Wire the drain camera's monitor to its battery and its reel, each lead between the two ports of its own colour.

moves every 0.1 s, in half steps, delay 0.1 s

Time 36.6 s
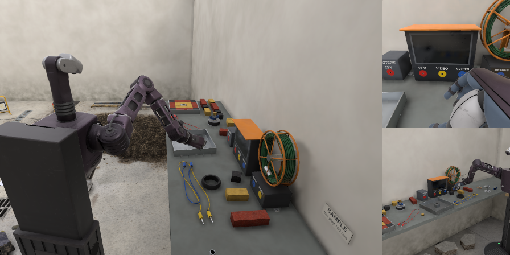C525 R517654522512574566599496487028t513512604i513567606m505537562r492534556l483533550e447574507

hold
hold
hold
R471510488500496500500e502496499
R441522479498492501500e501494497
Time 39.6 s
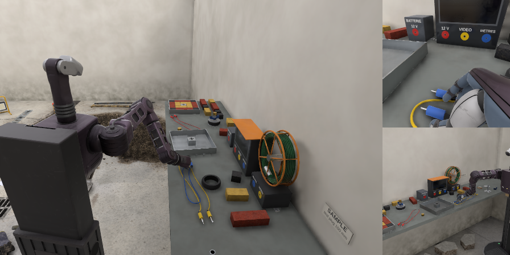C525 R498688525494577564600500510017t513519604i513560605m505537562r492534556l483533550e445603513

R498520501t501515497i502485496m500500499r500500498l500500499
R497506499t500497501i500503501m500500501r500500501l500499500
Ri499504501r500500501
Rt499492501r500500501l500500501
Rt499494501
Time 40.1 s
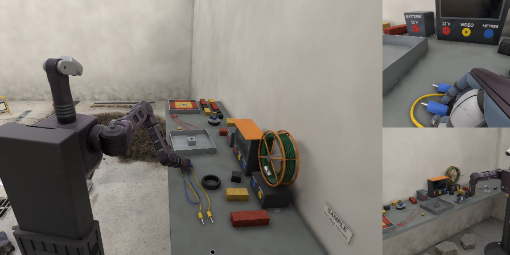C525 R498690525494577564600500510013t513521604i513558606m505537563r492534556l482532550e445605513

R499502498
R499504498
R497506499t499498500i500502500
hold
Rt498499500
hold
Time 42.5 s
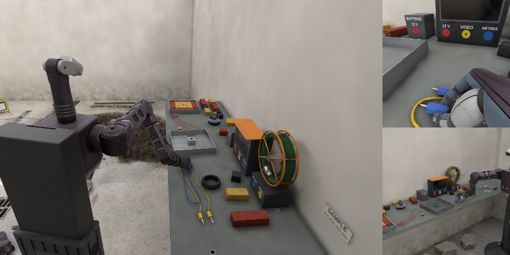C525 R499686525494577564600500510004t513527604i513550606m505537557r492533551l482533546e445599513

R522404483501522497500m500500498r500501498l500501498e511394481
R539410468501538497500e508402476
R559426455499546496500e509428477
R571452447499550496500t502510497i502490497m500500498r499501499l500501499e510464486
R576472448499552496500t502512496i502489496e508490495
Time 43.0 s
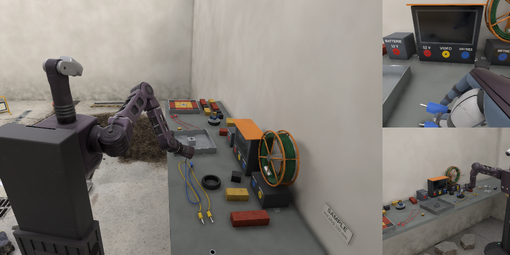C525 R509665518513576563599498483004t513527604i513550606m506537555r492534549l482534544e448578508

R574486449499554496500t502513496i502487496r500501499e502510503
R573494450498554494500t501515495i502486494r500501499
R573496450498554494500t502516495i503484494m500501499
R574498449497554495500t502517494i503483493r500501499
R579498446497554495500i503484494
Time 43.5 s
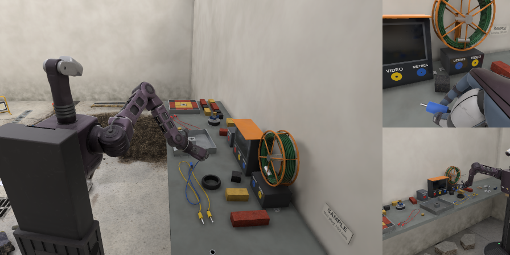C525 R529663504542576549580494440004t513527604i514549606m506538553r492536548l482535543e449584510

R587500443497552495500
R591500441497548495500
R593498437495540496500
R584498443496526498500
R570498450
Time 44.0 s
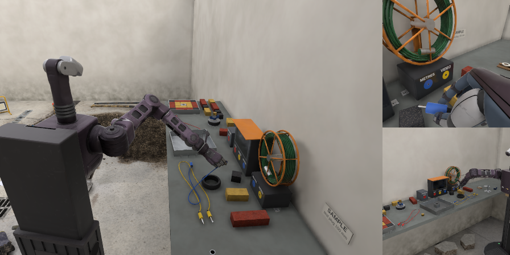C525 R553663489560576526550490414003t513528604i517549606m506538553r492536547l482535543e460599510

R548496464t504514495i499485494
R521496481t504509497i498490496l500500499
Rt504507498i498492497
Rt502508498i500493498m500499501l500500501
Rr500500501l500500501
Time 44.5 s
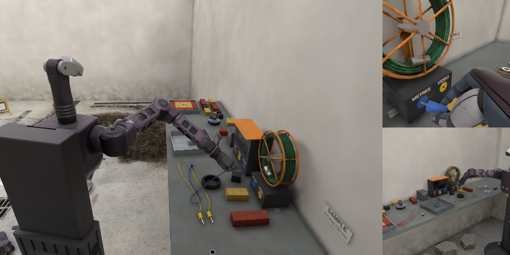C525 R561662483561576524548489413005t516527604i513550605m506538553r492536547l482535542e466599507

Rt499509498
B502500500
B511502502
B524505505
B531507506
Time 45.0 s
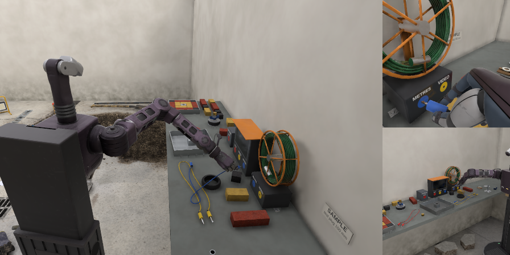C525 R561662485561576525548490413004t515528605i513551606m506537554r492536548l481535544e466599512

B526506505
hold
hold
hold
hold
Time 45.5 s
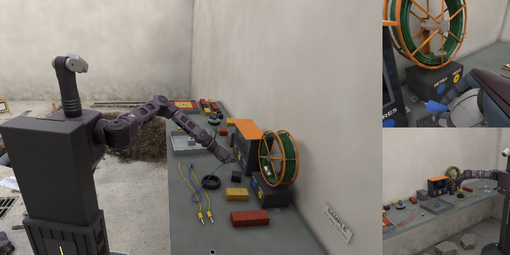C525 R560662497560576525549489413004t515528605i513551606m506537554r492536548l481535544e465599519

Rt499507498i501491497
hold
hold
hold
R500498493
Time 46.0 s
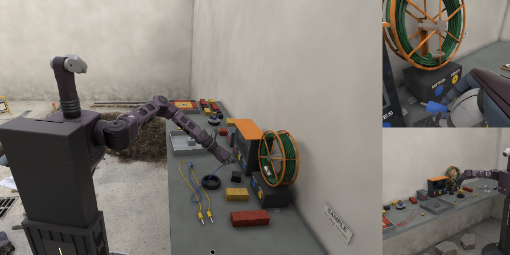C525 R560663497560576525549489413004t514527605i513550606m506537554r492536548l481535544e464599519

R511500469500506500500
R524502441499514498500
R540516419499530498500
R550532415498544497500
R547554433496548498500
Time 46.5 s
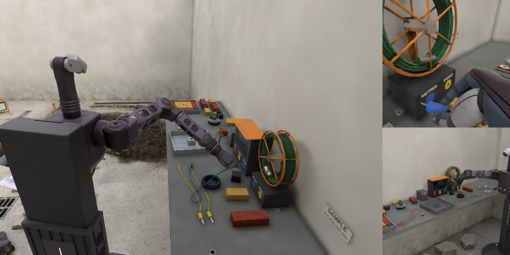C525 R566665484564575515536489407004t514527605i513550606m506537554r492536548l481535544e472609515

R540570459496540498500t501509497
R527566480499526498500t501511497i502489497
R516550492500512500500t501512496i502488496r500500499
R504526499t501510497i502489496m500501499l500500499
R500510500500500500500t500508498i501492497
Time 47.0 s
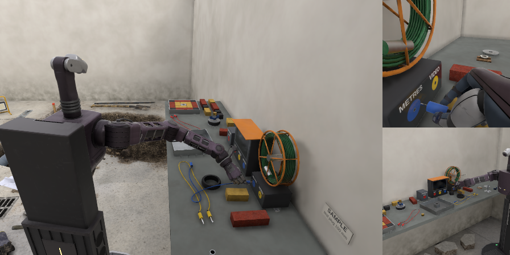C525 R575680476566575497511486402004t514527605i513550606m506537554r492536548l481535544e479629506

Rm499500500l501500500
Rm500500501
Rr500500501
R498498501500498500500
R503502505500496500500
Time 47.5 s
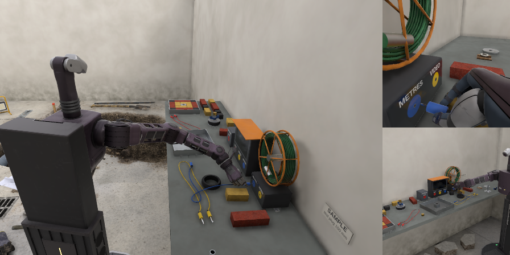C525 R575680476566575497511486402004t513527605i513550606m506538554r492536548l482535543e479630506

R506502506
R507502503500498500500
R506498501
R504498499
R504498499
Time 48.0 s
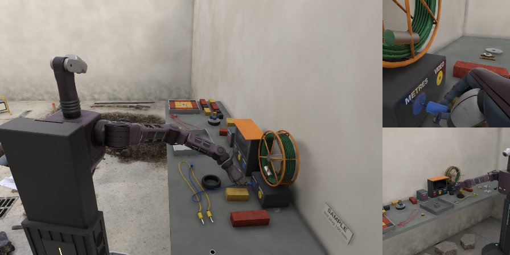C525 R577681477566575498513486402004t513527605i513550606m506538554r492536548l482535543e480630505

R504498499
R503498501
hold
R500498500
Rt502510497i501490497
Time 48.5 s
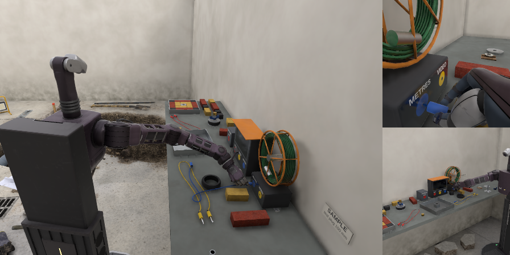C525 R578681477566575498513486402004t513527605i513550606m506538554r492536548l482535543e481630504

Rt503512496i502489496r500500499
R500498500t503516495i503485495
R504498499t504523491i505477490
R510498501t504528487i506472485
R514498503i506471485m500500499
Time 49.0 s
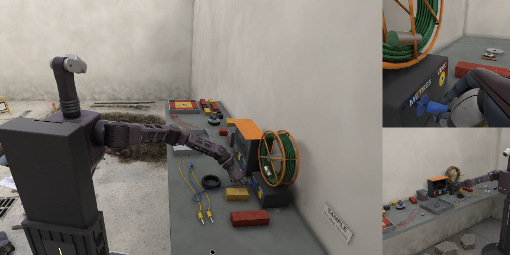C525 R578681477566575498513486402003t513528604i513550606m506538554r492536547l482535543e482631503

R513500506t504529486
R513500506i506471485
R516500506l500500499
R515502505500498500500t506527487
hold
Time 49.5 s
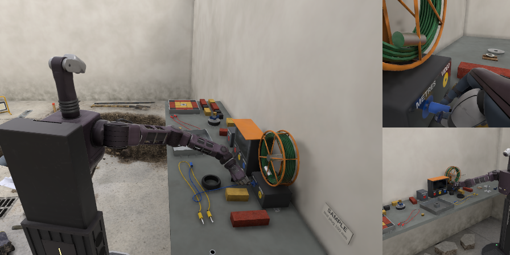C525 R581681478566575498513486402002t512529604i513550606m506538553r492536547l482535543e484631500

hold
R503500501t507526488i506472485
R496500498t506523490i505474488
R496500498t506522491i505476489
R494498499t504521492i504478490
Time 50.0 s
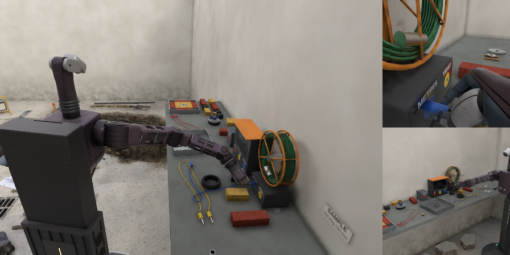C525 R580681478566575498514486402003t514529604i513550606m506538553r492536547l482535542e484631502

R494498499t503520492
R496498498t503519492i504479491
Rt502513495i502485494
Rt501508498i501490497
hold
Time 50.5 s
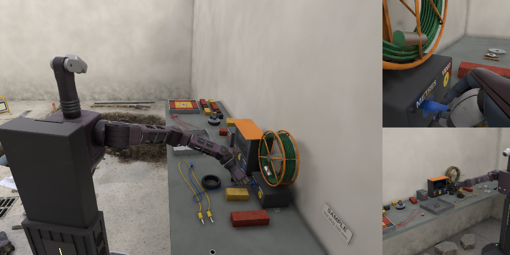C525 R580681478566575499514486402004t515527605i513550606m506538553r492536547l482535542e483631502

hold
Rt501510497i501491497l500500501
R494498499
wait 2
Rt500508498i501492498
Rt500503499i500497499
Rt500499500i500501500
Rt500497500i500503500
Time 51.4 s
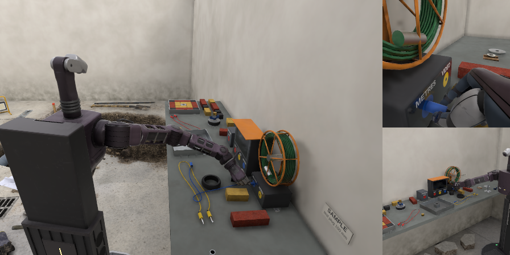C525 R580681478566575499514486402005t515526605i513550606m506538553r492536547l482535543e483631502

Rt500495500i499505500
Rt499484499i500517499m500498503r500500501l500500502
Rt499486499m500499503r500498505l500500503
Rt498490499i500511499m500499506r500499504l500499503
Rm500500505l501498504
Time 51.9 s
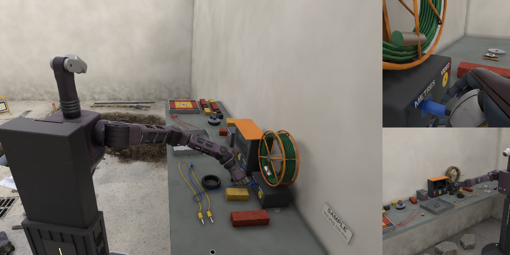C525 R580681478566575499514486402026t514512604i513566605m506537555r492535550l482535545e483631502

Rt499500500m499500505r500498503
Rm499500504r500498503
Rl500500502
R496494498r500500501
R484472494502496499500r500501501
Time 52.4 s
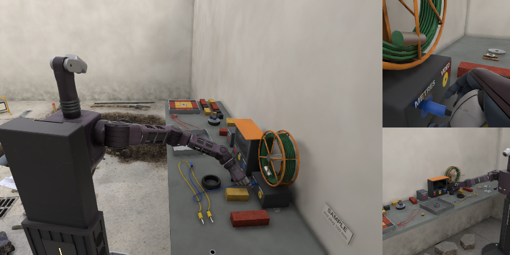C525 R580681478566575499514486402028t513511604i512567605m505536562r492533554l482533549e483630503

R472448487503490501500
R467426467504480502500
R472422446504474502500
R486436435503480501500
R499458439503488501500
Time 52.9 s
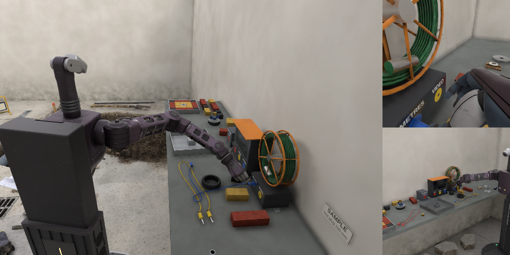C525 R574666471564576510528489405028t513511604i512567605m505536562r492534555l482533550e483605508

R503478460500494500500
hold
hold
hold
hold
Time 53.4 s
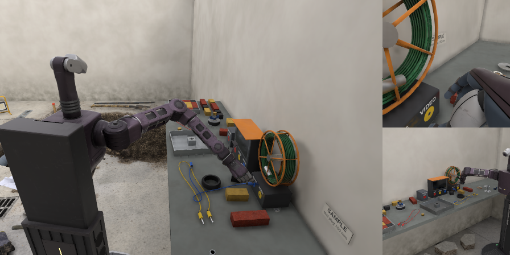C525 R574662464564576513532489406028t513511604i512567605m505536562r492534555l482533550e486599505

B498500505
B494499518
B488498536
B483497551
B480496560
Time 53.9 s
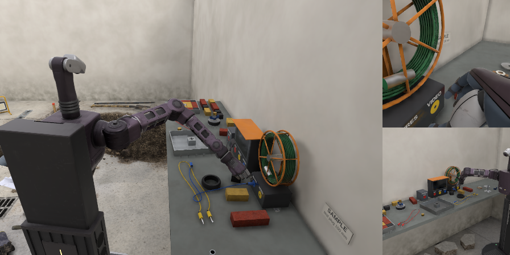C525 R572663474563576517538489408028t513511604i512567605m505536562r492534555l482533550e479599509

B480496560
B482497553
B487498539
B493499520
B496500512
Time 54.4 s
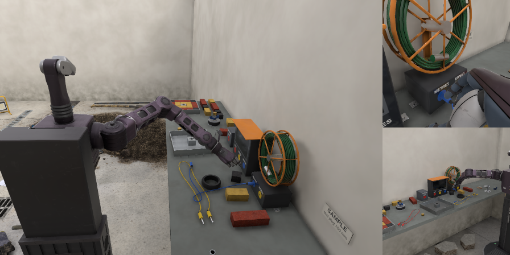C525 R563662497559576529555489417028t513511604i512567605m505536562r492534555l482533550e467599515

B493501521
B487502539
B482502554
B479502561
B480501559
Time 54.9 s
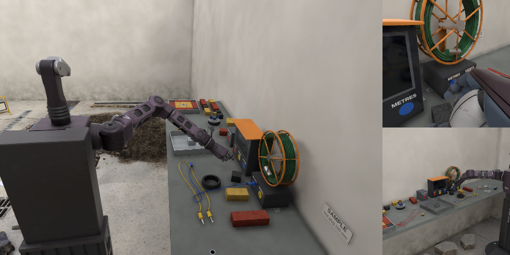C525 R552662512555576536565489424028t513511604i512567605m505536562r492534555l482533550e453599518

B483501550
B488501535
B494501518
B496501512
B493503524
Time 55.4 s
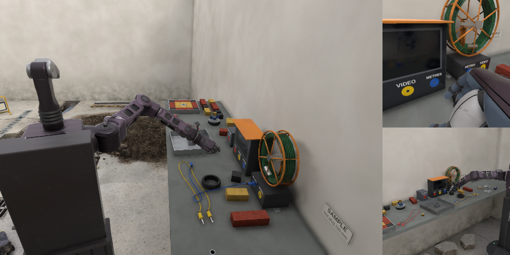C525 R540662526549576543574489434028t513511604i512567605m505536562r492534555l482533550e442599518

B487505543
B483506556
B481507561
B482507559
B485506550
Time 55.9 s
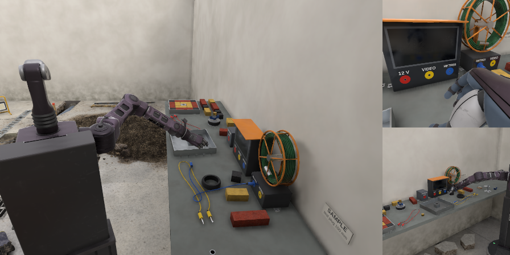C525 R518662542541576551585490448028t513511604i512567605m505536562r492534555l482533550e421599516

B490504534
B496502515
hold
hold
hold
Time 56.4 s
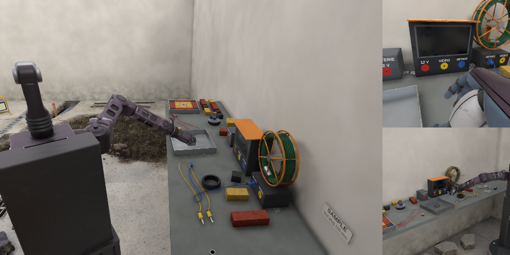C525 R507662548536576554589489455028t513511604i512567605m505536562r492534555l482533550e414599515

hold
R508498468500494500500
R523498440501486502500
R539504417502472506500
R543512408503456508500
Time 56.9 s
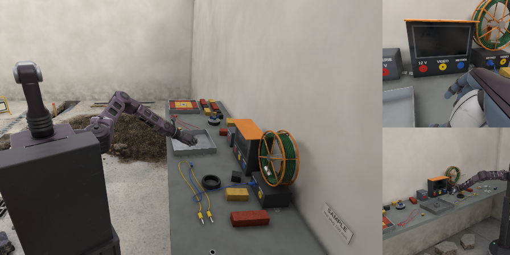C525 R510662540532576557591490461028t513511604i512567605m505536562r492534555l482533550e427587513

R524532405502446511500
R500548412502444511500
R479562435501452509500
R471572459500462507500
R477566484501478504500e557548477
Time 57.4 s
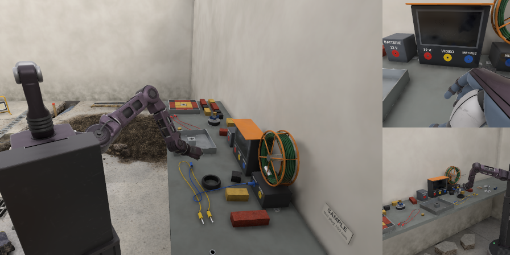C525 R512673519499577564600499502028t513511604i512567605m505536562r492534555l482533550e457587502

R489550498501490502500
R497528502
hold
hold
hold
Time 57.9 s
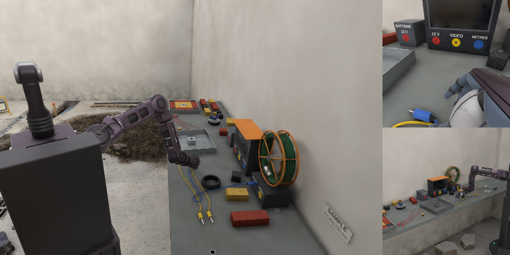C525 R510682519494576564600500510028t513511604i512567605m505536562r492534555l482533550e462591499

hold
hold
R495500503
hold
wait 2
R496508517500498500500t500505500i500495500
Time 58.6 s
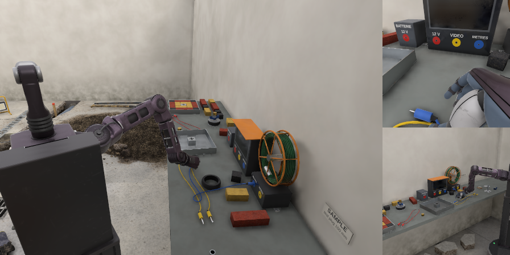C525 R510682519494576564600500510028t513511604i512567605m505536562r492534555l482533550e462591499

R495518532500496500500
R495526537497496499500
R495528529t500504500i500496500
R496528519t500503500i500496500
R497526509t500503500i500496500
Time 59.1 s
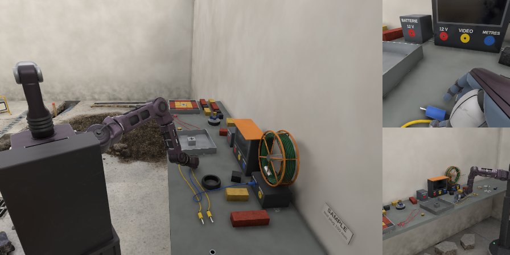C525 R509689526492577563599500512019t513517604i513561605m505536562r492534555l482533550e464595499

Rt500503500i500496500
R497504499t500504500i500496500
Ri500496500
Rt499504500i500496500
Rt499504500i500495500
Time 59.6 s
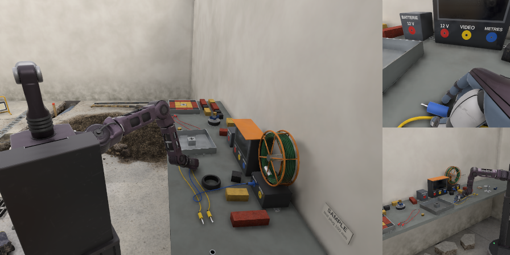C525 R509691526493577564599500512013t514521604i513558605m505536562r492534555l482533550e465597498

Ri500495500
R496502501t499504500i500495500
Rt499504500i500494500
Rt499504500i500494500
Rt499505500i500493500
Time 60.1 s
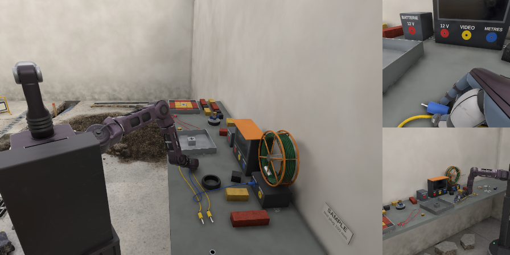C525 R509690526493577564599500512006t514526605i513552606m505536562r492534555l482533550e465597498

Rt499505500i500492499
R496502501t500505499i501492498
R496494501t500512496i502485495m500500498r500500499l500500499
R496482501t501519493i504479492m501500497r500500497l500500498
R497460502t501517495i503482494l501500498
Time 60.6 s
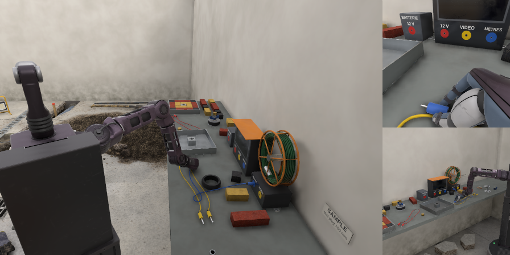C525 R509689527492577563599500512003t513527605i513549606m505536561r492534554l482533549e464596499

R494438502502504499500t500511497i502488496m500500497l501500498
R484414505501510497500i502489496m500500497r500500498l501500498
R469396511501518497500t501511497i502488496r500500498e424420523
R440402515499524496500t501513496i502487495m500500497r500500498l500500498e404418522
R414426518501526494500t502515496i503485495r500500498l500500498e390434521
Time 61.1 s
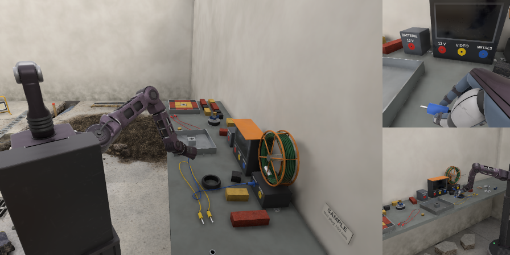C525 R504668528501577564600498501003t512527605i513549606m505537557r492533551l483533546e447579504

R406458516501518497500t502516495i503483494m500500497r499500498e396464520
R413482516499510498500t502518494i503482493l500500498e413484516
R443498511m500501498r500501499l500501498
R473502506t502513496i502486495r500501499
Rt502511497i502489496
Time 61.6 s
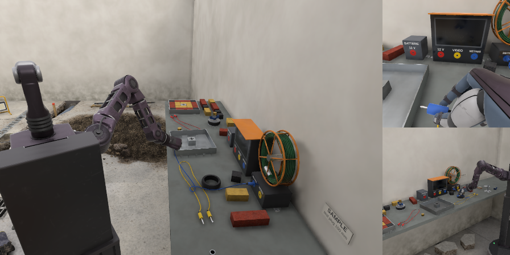C525 R487663532508577564600496491004t512527605i513549606m505537553r492534548l482534543e428573508

Rr500501500l500501500
hold
Rm500500501r500502500 B501499498
B508494487
B517486469
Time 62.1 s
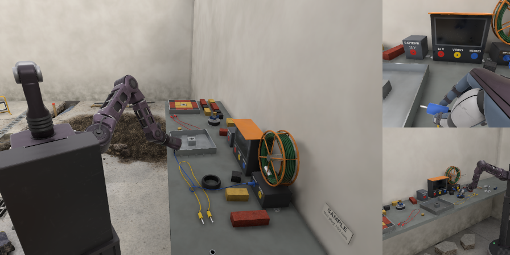C525 R489662531509577564599496490004t512527605i513549606m505538554r492536548l482535543e430573509

B527478452
B532473442
B534472440
B530474444
B523480457
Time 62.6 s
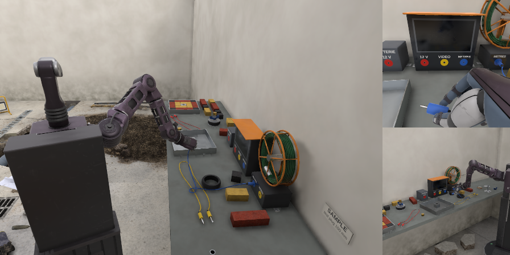C525 R515663532521577560596496471004t512527605i513549606m505538554r492536548l482535543e453574520

B514488474
B507495487
B511495483
B521490468
B533484450
